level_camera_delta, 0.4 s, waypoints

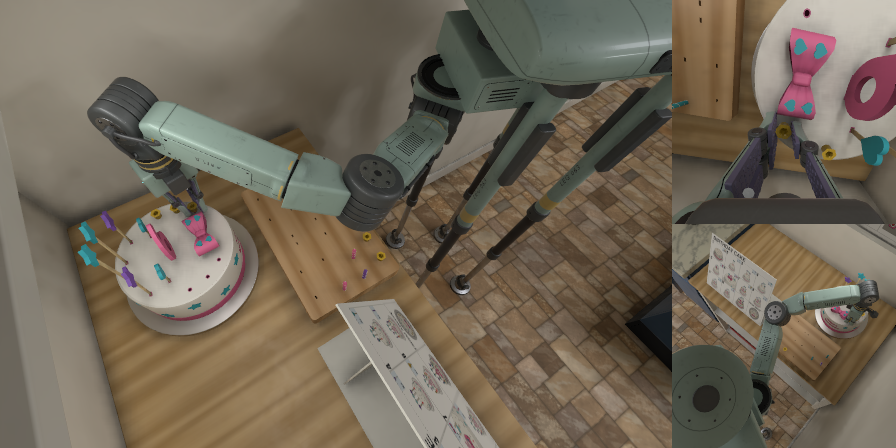R -288 592 358, 0 100 -1, -74 0 -67, 17. Base. Camera 1591, 1 88 47, 100 -1 0

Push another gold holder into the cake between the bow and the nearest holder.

R500508500500500500492 B500500500
